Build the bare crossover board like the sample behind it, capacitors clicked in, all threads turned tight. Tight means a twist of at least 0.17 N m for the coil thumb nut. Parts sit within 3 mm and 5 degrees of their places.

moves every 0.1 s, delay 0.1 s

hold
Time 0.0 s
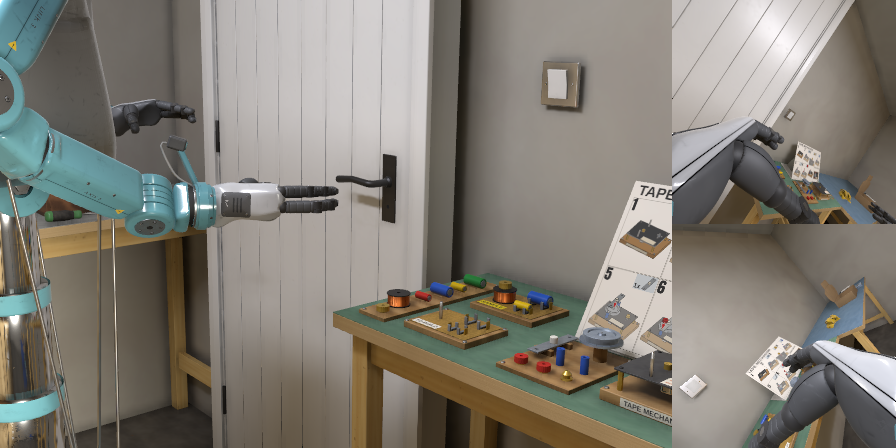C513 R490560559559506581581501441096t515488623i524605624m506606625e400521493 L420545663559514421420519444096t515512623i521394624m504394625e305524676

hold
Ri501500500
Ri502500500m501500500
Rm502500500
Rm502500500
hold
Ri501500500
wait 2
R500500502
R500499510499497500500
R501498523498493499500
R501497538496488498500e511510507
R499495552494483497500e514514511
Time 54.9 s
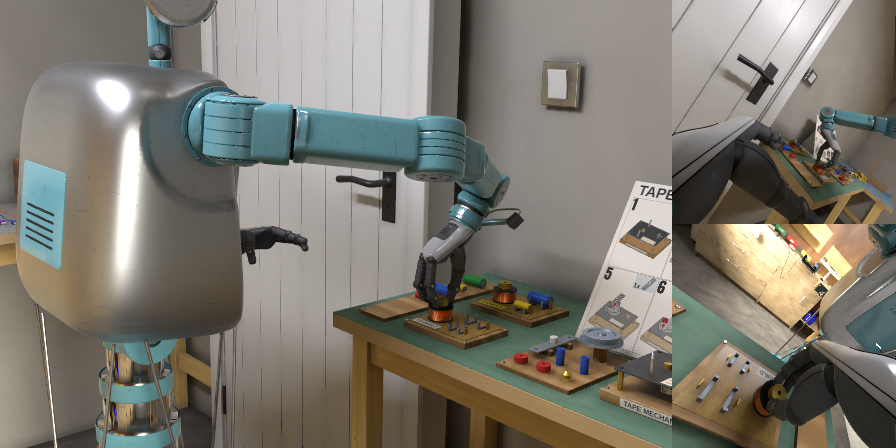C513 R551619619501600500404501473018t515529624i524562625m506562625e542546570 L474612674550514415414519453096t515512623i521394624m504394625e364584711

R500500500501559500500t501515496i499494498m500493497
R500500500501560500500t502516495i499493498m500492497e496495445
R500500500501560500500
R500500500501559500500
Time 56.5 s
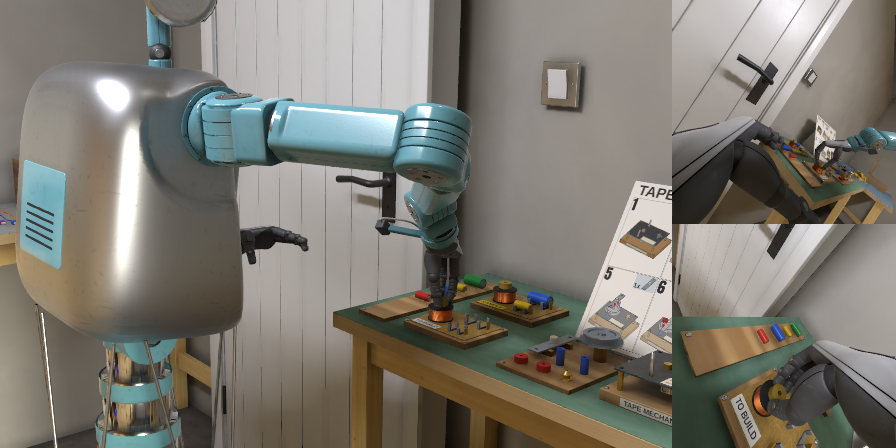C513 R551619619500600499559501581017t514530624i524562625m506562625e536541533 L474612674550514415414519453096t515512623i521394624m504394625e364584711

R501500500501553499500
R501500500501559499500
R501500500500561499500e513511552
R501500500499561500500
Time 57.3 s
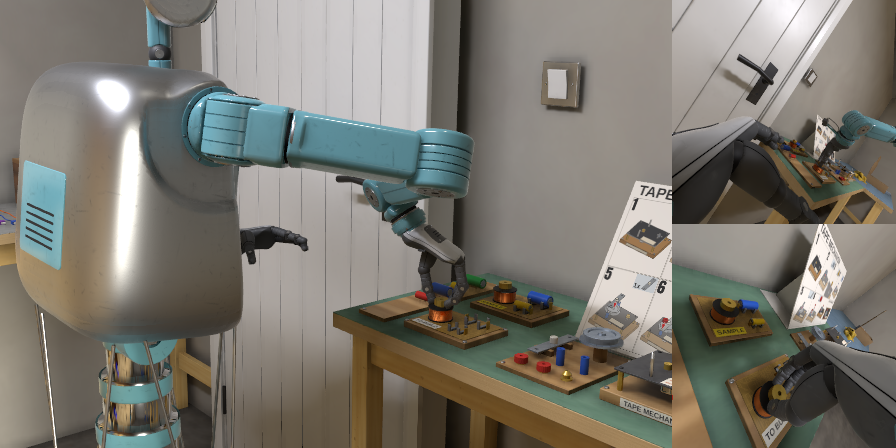C513 R551619619501600501569500428017t514529624i524561625m506561625e541552568 L473612674550514415414519453096t515512623i521394624m504394625e364584711

R500500500499520500500
hold
Rt504517495m499492497
hold
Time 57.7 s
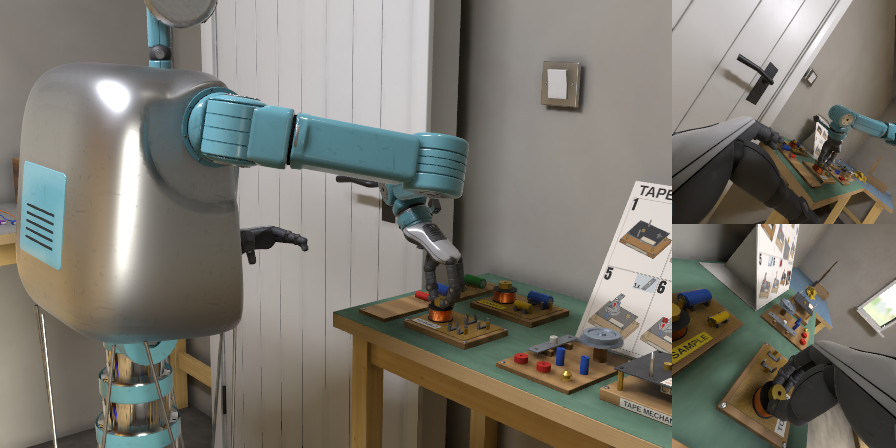C513 R551619619501600500555499417017t514529624i524561625m506562625e541552571 L473612674550514415414519453096t515512623i521394624m504394625e364584711

Rt502511497i499496499m500495498
R500500500500499501500t500503500i500499500m501499500
R500500500500497501500t499499500i500501500m501501500
R501500500500495500500t499499500i500501500m500501500
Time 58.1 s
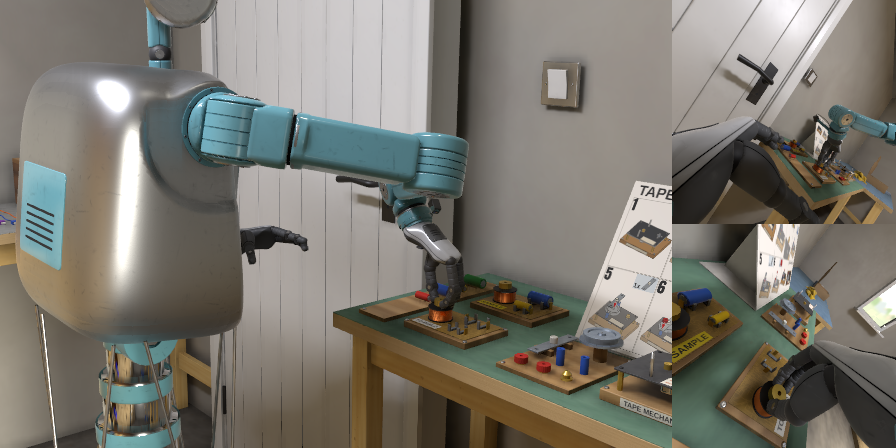C513 R551619619500600500556500417019t515528624i524562625m506562625e541552571 L473612674550514415414519453096t515512623i521394624m504394625e364584711

R501500500500488500500t499498500i500502500m500502500
R500500500499468500500t499498500i500503500m500503500
R500500500499451500500t500496500i500505500m500506500e503486471
R500500500500443500500i500505500
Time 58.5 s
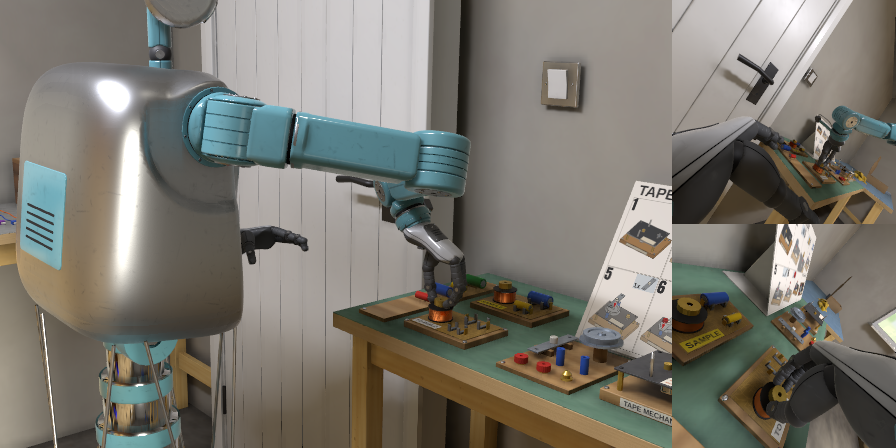C513 R552619619501600499580499440024t514526624i524565625m507565625e542549564 L474612674550514415414519453096t515512623i521394624m504394625e364584711

R500500500500442501500t501498500e498484454
R499500500500442501500t501501500
R499500500500442500500t501501500
R499500500500442500500e487489452
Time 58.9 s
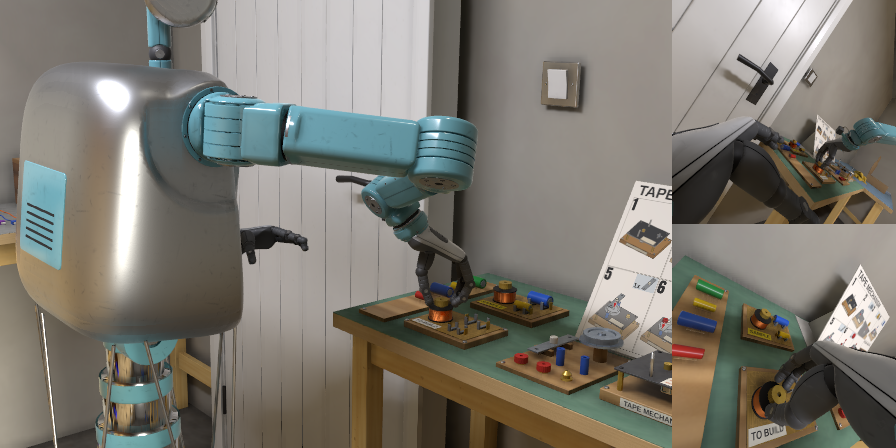C513 R551619619500600499595500531030t515524624i524569625m506569626e540543544 L473612674550514415414519453096t515512623i521394624m504394625e364584711

R500500500500444500500
R500500500500452501500
R501500500500458501500e495487488
R501500500500463501500
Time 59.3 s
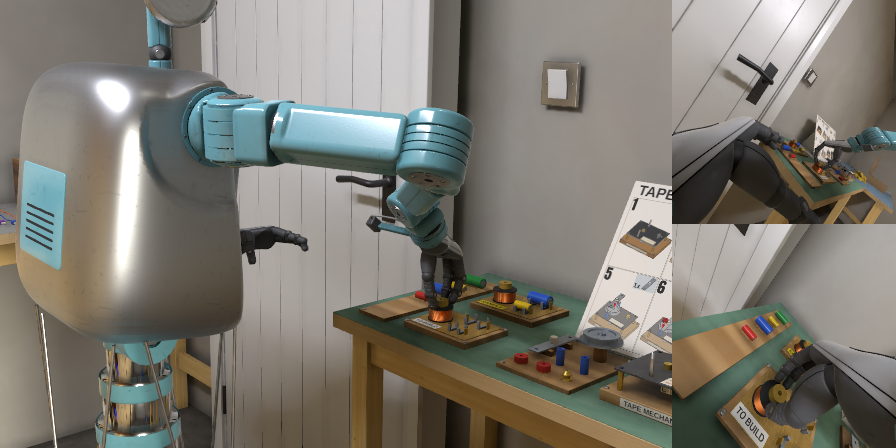C513 R551619619500600499556501583030t515524624i524569625m506569625e536538533 L473612674550514415414519453096t515512623i521394624m504394625e364584711

R501500500501470500500e503479508
R500500500501476500500
R501500500500479500500e503489509
R501500501499479500500e501505502
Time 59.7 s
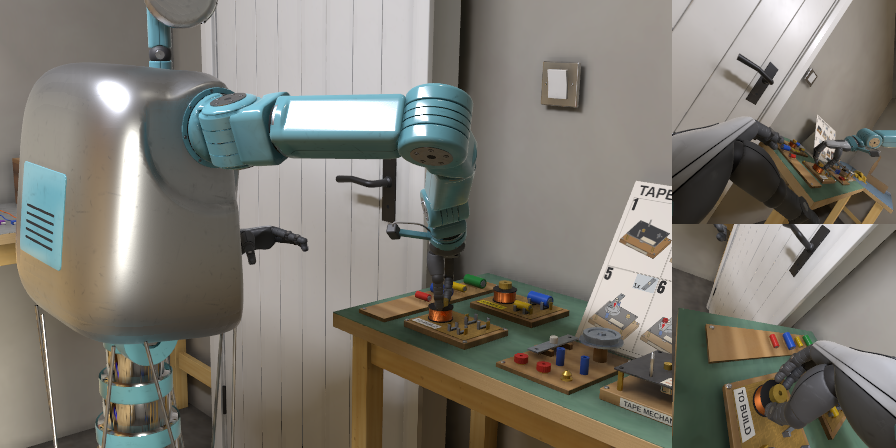C513 R551619619501600500514500599030t515524624i524569625m506569625e537531536 L474612674550514415414519453096t515512623i521394624m504394625e364584712

R500501500499479500500
R500500500500474500500e500522498
R499500500500466500500e501529502
R499500500500461501500
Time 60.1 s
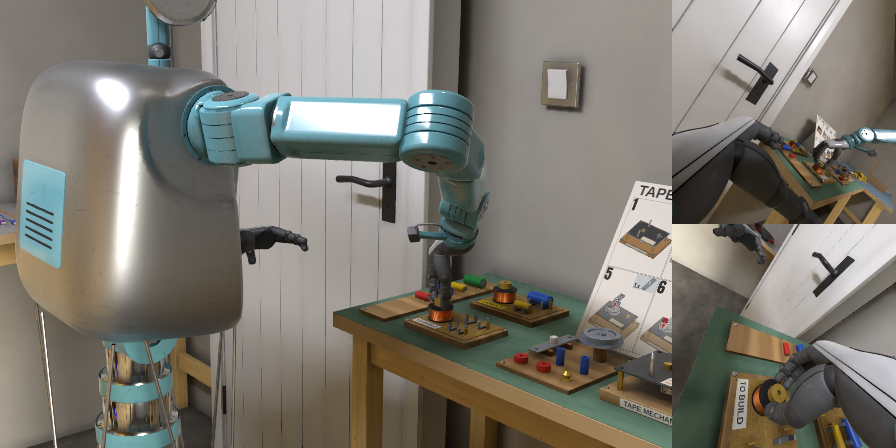C513 R552619619501600499483501598030t515524624i524569625m506569625e537540537 L473612674550514415414519453096t515512623i521394624m504394625e364584711

R499500500500455501500
R499500500500448500500
R500500500500443500500
R500500500499441500500
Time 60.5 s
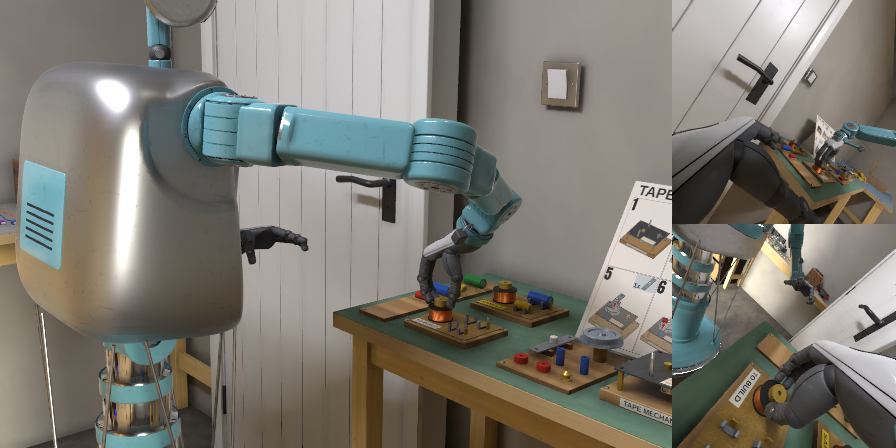C513 R551619619500600500424500565030t515524624i524569625m506569625e541546551 L474612674550514415414519453096t515512623i521394624m504394625e364584711

R500500500499441500500e504503554
R500500499499442499500
R501500499499458499500
R501500500499481499500
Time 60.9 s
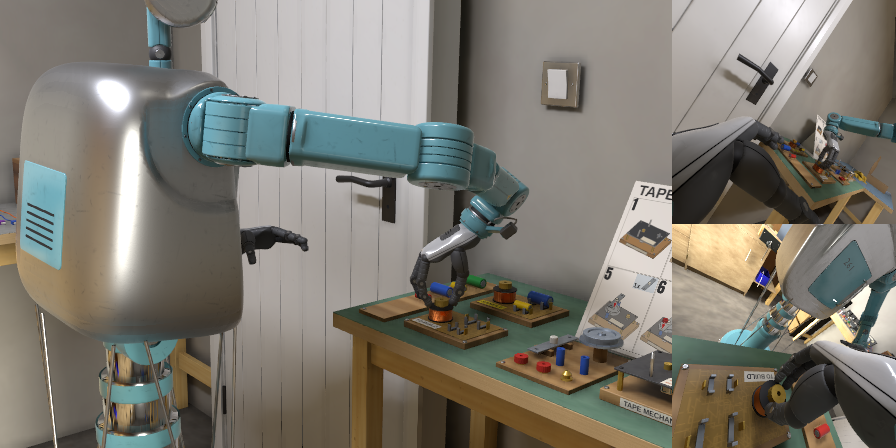C513 R551619619500600501401500488030t515524624i524569625m506569625e542548570 L474612674550514415414519453096t515512623i521394624m504394625e364584711

R501500499
hold
hold
Rt500504500i500496500m500496500
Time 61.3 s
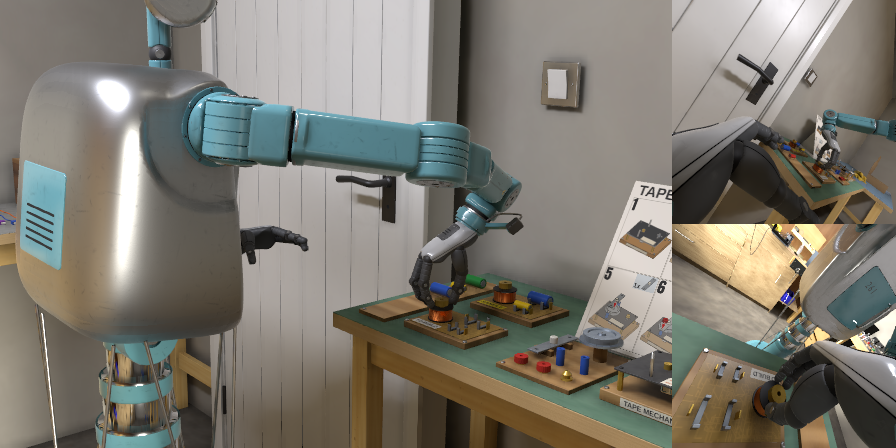C513 R551619619500600500402500479030t515524624i524569625m506569625e542548571 L473612674550514415414519453096t515512623i521394624m504394625e364584711

Rt500505500i500495500m500495500
Rt500505500i500495500m500495500
Rt500499500i500495500m500495500
Rt500499500i500495500m500495500
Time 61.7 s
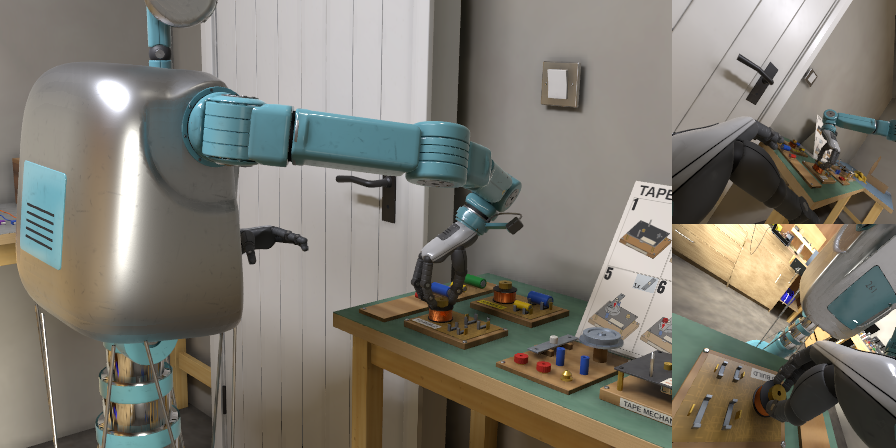C513 R551619619501600500402501479021t515527625i524563626m506563626e542547571 L474612674550514415414519453096t515512623i521394624m504394625e364584711

Ri500494500m500494500
Rt500504499i499498499m500498499
Rt501516496i498494498m500494497
Rt503526491i498489495m499489494
Rt503529489i498486494m499486493
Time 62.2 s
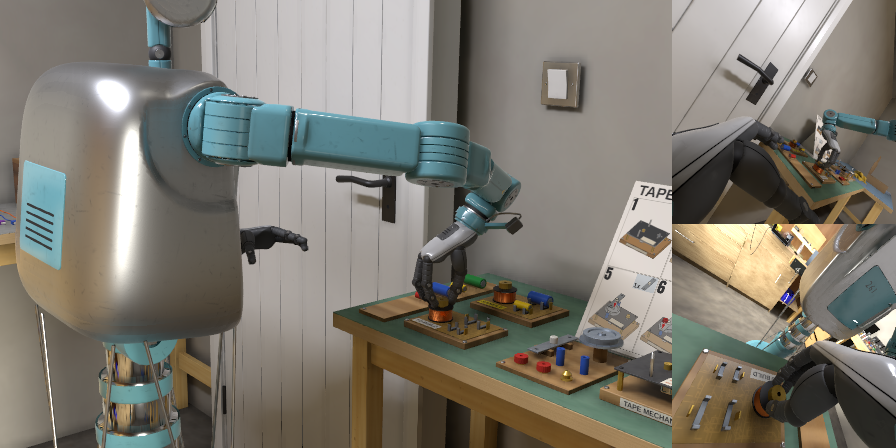C513 R551619619501600500402501479017t515529624i524561625m507561626e542547571 L473612674550514415414519453096t515512623i521394624m504394625e364584711

R500500500500502500500
R500500500500507500500t503528489i497485495m499485493
R500500500500516500500e501497490
R500500500500530500500
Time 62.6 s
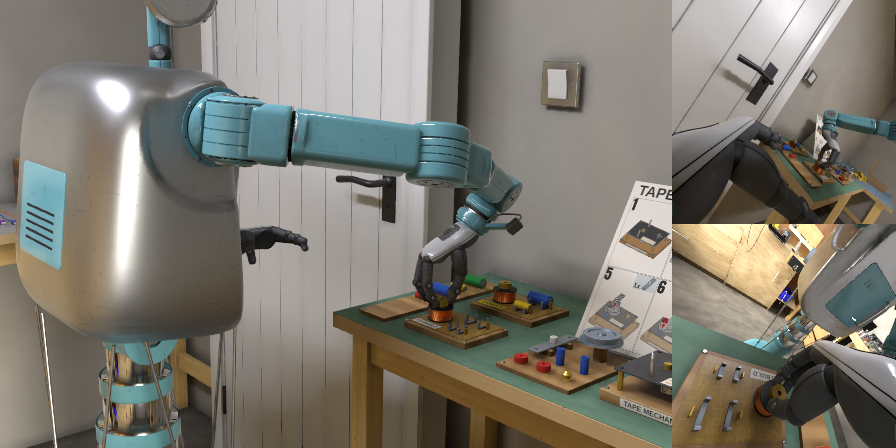C513 R551619619501600500401501487015t514530624i525560625m506561625e542547569 L473612674550514415414519453096t515512623i521394624m504394625e364584711

R500500501500543500500
R500500501501548500500e498497456
R501500501501547500500
R501500501501541500500
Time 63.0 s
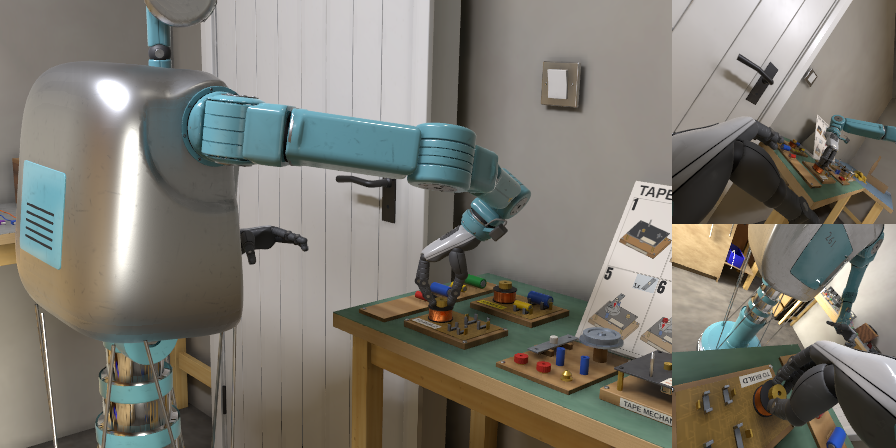C513 R551619619501600499411501546015t514530624i525560625m506561625e541546552 L473612674550514415414519453096t515512623i521394624m504394625e364584711

R501500501501536500500
R501500501501534500500e493493472
R501500501500534500500t507528489
R501500501500533499500
